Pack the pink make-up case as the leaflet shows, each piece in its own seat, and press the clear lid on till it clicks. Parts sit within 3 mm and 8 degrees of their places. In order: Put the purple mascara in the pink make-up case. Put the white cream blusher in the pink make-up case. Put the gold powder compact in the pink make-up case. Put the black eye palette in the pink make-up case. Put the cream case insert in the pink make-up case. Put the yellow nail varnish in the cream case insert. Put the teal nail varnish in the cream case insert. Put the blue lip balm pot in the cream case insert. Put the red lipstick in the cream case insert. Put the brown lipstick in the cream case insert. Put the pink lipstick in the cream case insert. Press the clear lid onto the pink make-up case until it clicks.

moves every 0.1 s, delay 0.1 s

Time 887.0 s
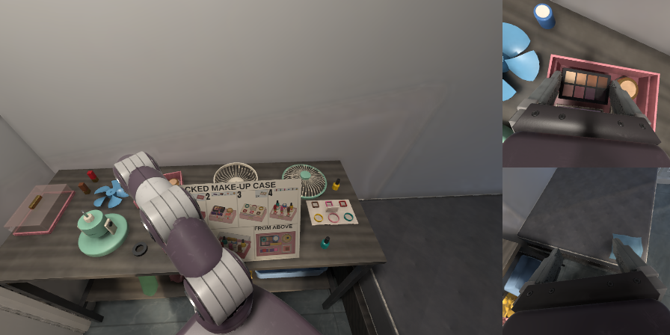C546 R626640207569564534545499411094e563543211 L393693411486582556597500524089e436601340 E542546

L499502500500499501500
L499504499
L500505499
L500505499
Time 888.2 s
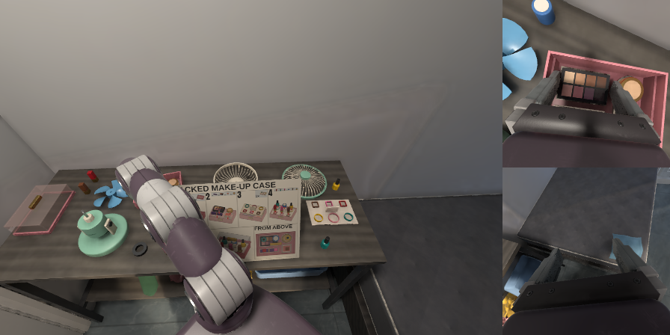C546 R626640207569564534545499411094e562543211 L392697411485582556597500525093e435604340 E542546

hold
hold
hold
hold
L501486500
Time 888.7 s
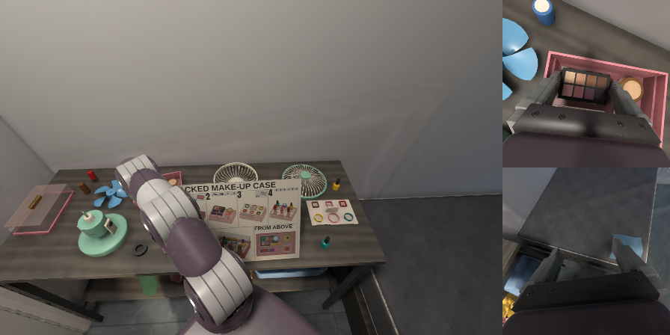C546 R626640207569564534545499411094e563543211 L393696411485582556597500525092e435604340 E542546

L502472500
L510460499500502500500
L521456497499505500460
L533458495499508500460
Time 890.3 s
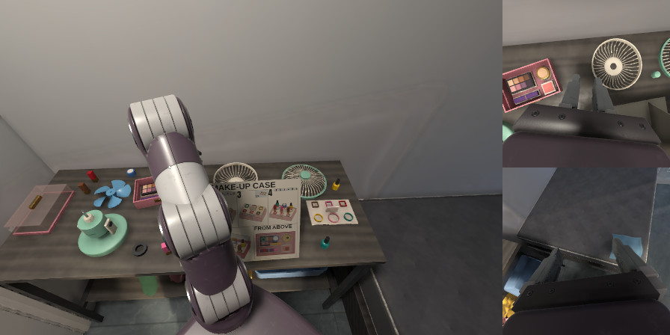C546 R626640207569564534545499410094e562543211 L454651401514585551596501471026e465557326 E542546

L555481492498515500500
L556482492498515500500
L556482492498515500500
L555482492498514499500
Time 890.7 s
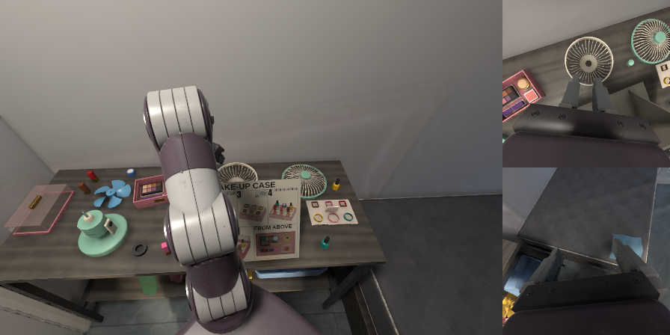C546 R626640207569564534545499410094e562543211 L476644397523586545588502452026e475551321 E542546

L555481492498514499500
L555481492498515500500
L555481492499515500500
L555482492499515500500
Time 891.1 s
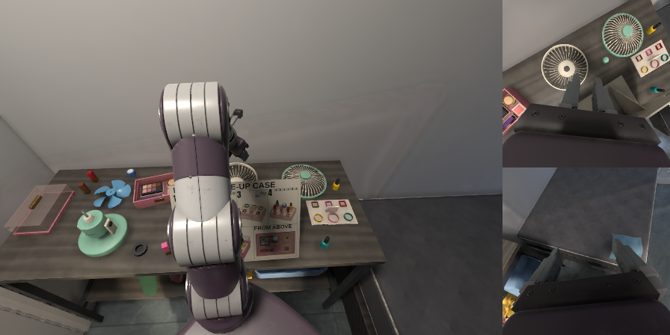C546 R626640207569564534545499410094e562543211 L498637393531587538576501436026e483547317 E542546

L555482491499515500500
L555482491499515500500
L556483491498515500500
L556488491498515501500
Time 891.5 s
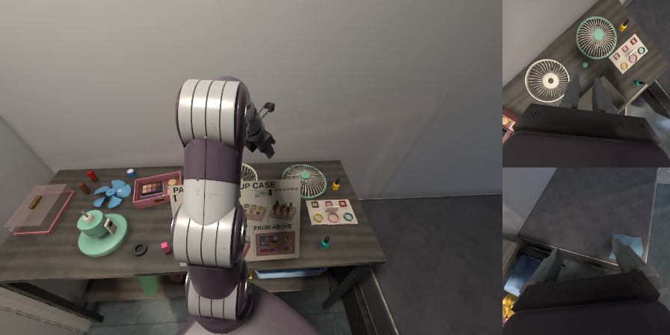C546 R626640207569564534545499410094e562543211 L520630389536588530562501421026e489545314 E542546

L557494491499515501500
L556501491499515500500
L555508491499515500500
L551519491499514500500
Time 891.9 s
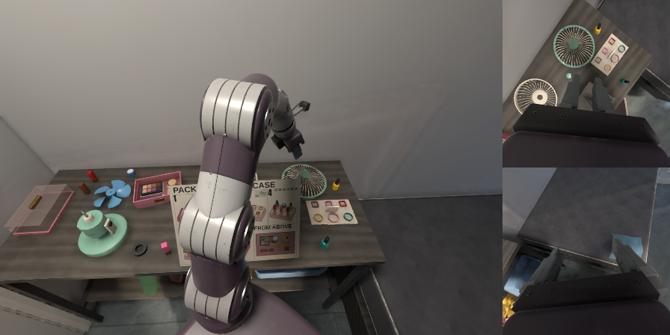C546 R626640207569564534545499410094e562543211 L543628385539590520544501410026e497546316 E542546

L547529491500512500500
L545534491500512500500
L543536492500512500500
L540538492499511500500
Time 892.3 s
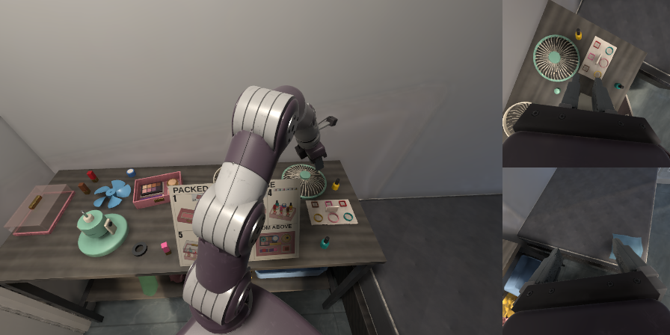C546 R626640207569564534545499410094e562543211 L562640381541591512527501404026e507552323 E542546

L537541493500510500500
L532544494500509500500
L527548494500508500500
L523550494500506500500
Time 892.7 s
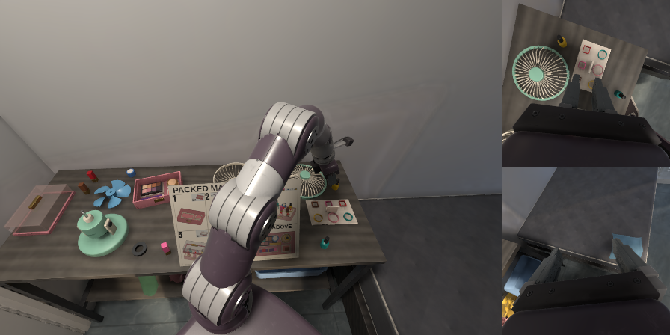C546 R626640207569564534545499411094e562543211 L578660379541591505512500401026e521567332 E542546

L520550495501505500500
L517545496501505500500
L513538497500504500500
L509529497500503499500
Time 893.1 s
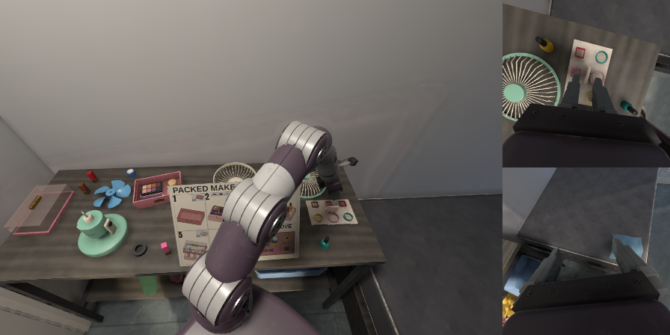C546 R626640207569564534545499411094e561543211 L585679377540592502505500400026e529581336 E542546

L506521498
L504512499
L502505499
L500501499
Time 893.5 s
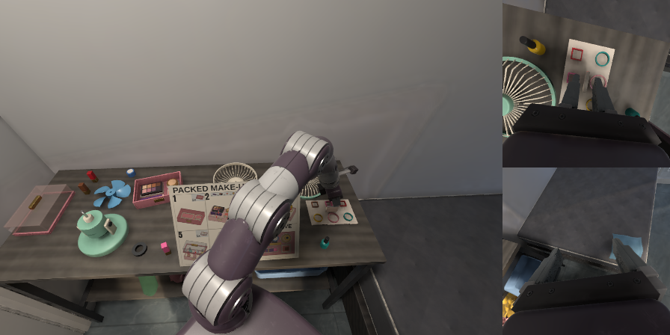C546 R626640207569564534545499411094e562543211 L587685377541591501504500400026e531586337 E542546

hold
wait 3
L498499499
hold
L498499500
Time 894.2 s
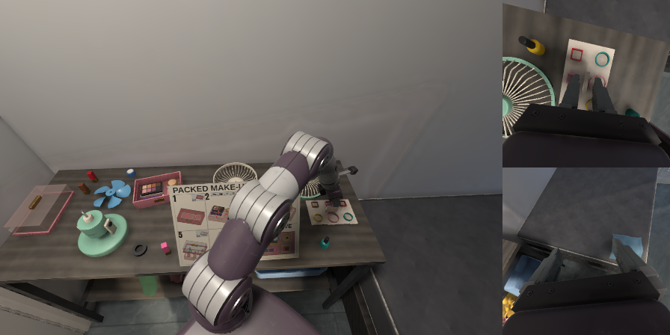C546 R626640207569564534545499411094e562543211 L587685377541591502504500400026e531586337 E542546

hold
hold
hold
L499508498500502500500
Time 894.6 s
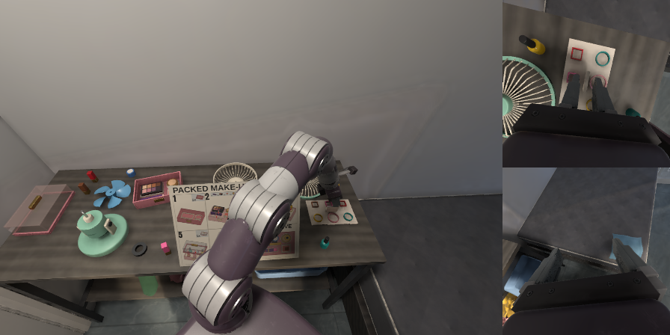C546 R626640207569564534545499411094e562543211 L587685377541591502504500400026e531586337 E542546

L500517496500503501500
L500522497
L500520499501501500500
L499516499
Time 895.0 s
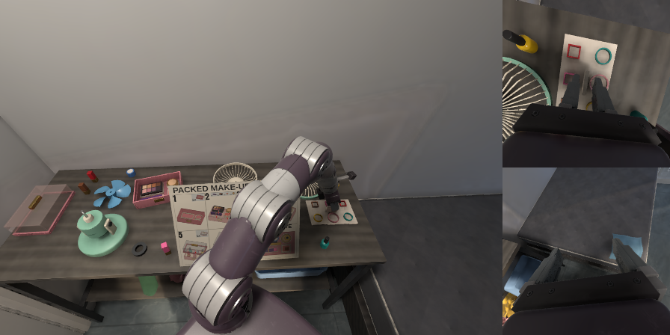C546 R626640207569564534545499411094e561543211 L587692376540592500501500400026e532590338 E542546

L499511499
hold
L499501500
hold
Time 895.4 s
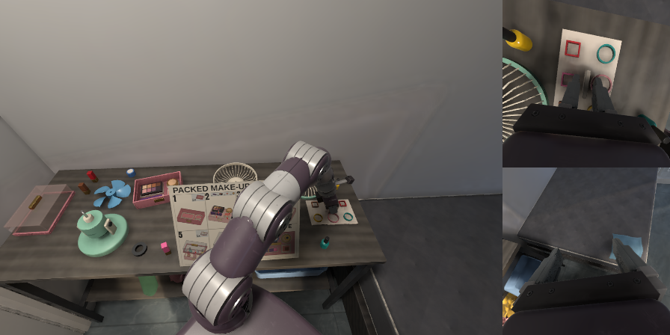C546 R626640207569564534545499411094e562543211 L587696376540592501501501400026e533594339 E542546

L499499499500500500474
hold
hold
hold
hold
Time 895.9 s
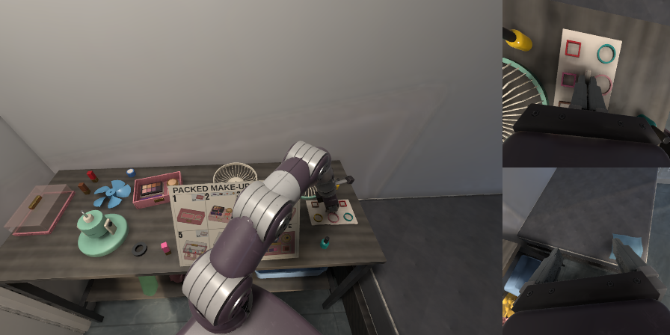C546 R626640207569564534545499411094e562543211 L587696376540592501501500400007e533594339 E542546

L499495500
L499491500
L500484500
L500481500
L499485500
